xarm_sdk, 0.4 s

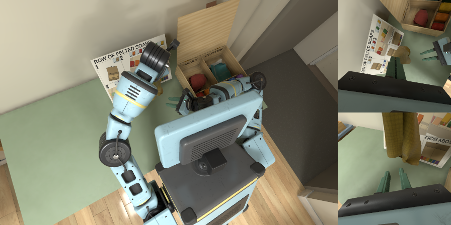R 463 -53 1020, 62 49 -61, 62 -78 -1, 25. L 564 -22 1245, 37 -26 -89, -93 -6 -37, 2. Base. Camera 222 185 1868, 21 -23 -95, -49 -87 10
right.set_servo_cartesian([463.5, -53.3, 1020.0, -179.2, -52.3, 37.7])
right.set_gripper_position(194)
left.set_servo_cartesian([564.0, -22.1, 1245.5, -157.3, -15.2, -92.5])
left.set_gripper_position(15)
base.move(0.0, 0.0, 0.0)

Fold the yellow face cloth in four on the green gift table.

right.set_servo_cartesian([463.9, -45.4, 1020.0, -180.0, -52.3, 36.0])
left.set_servo_cartesian([565.9, -27.8, 1245.5, -159.6, -18.9, -83.8])
left.set_gripper_position(27)
base.move(0.0, -0.1, 0.0)
